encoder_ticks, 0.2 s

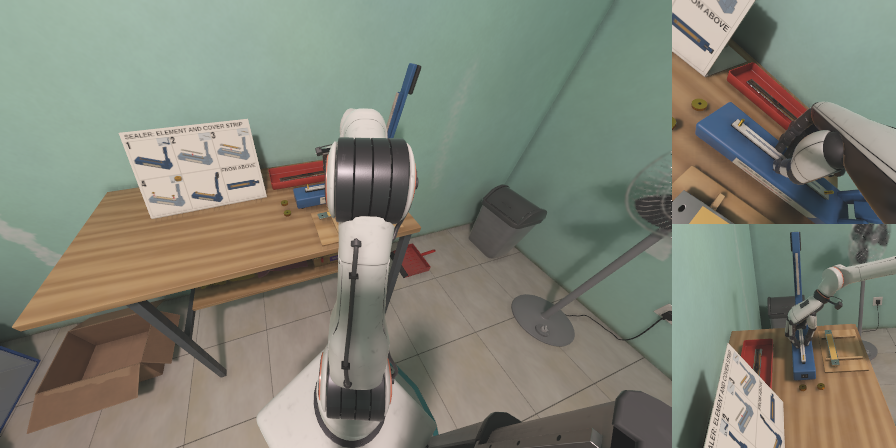R joints 45 15 92 10 47 -51, 567 -413 72, -1 -2 -100, 94 -34 0, 10, tips 21 54 177, 30 87 179, 6 84 178, -13 49 91, -27 50 83. Torso joints 344. Base. Camera 2 99 566, 54 -49 -69, -68 -73 0
2565,2220,3091,2160,2584,1463,10,21,54,177,30,87,179,6,84,178,-13,49,91,-27,50,83,344,0,0,2048

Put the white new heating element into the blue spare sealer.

2565,2221,3092,2160,2583,1464,21,26,46,177,30,92,179,6,89,177,-13,49,90,-27,50,84,344,0,0,2048
